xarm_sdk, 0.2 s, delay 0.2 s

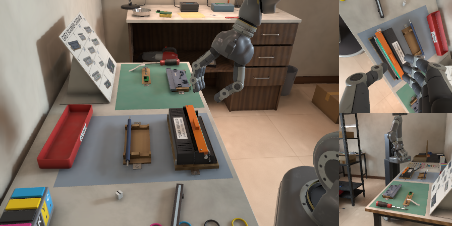R 393 -288 184, 34 25 -91, 94 -8 33, 41, tips 0 -33 176, 30 31 178, 0 31 178, -30 31 178. Camera 219 455 547, 32 -80 -51, -92 -38 2
arm.set_servo_cartesian([392.9, -288.2, 184.4, 160.0, -15.2, 90.6])
arm.set_gripper_position(226)
arm.move_thumb(0.0, -33.0, 175.6)
arm.move_index(30.3, 30.8, 177.7)
arm.move_middle(0.0, 30.8, 177.7)
arm.move_ring(-30.3, 30.8, 177.7)

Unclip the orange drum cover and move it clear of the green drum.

arm.set_servo_cartesian([399.5, -274.4, 171.7, 166.0, -6.8, 103.7])
arm.set_gripper_position(231)
arm.move_thumb(0.0, -32.9, 175.4)
arm.move_index(30.3, 31.2, 177.8)
arm.move_middle(0.0, 31.2, 177.8)
arm.move_ring(-30.3, 31.2, 177.8)
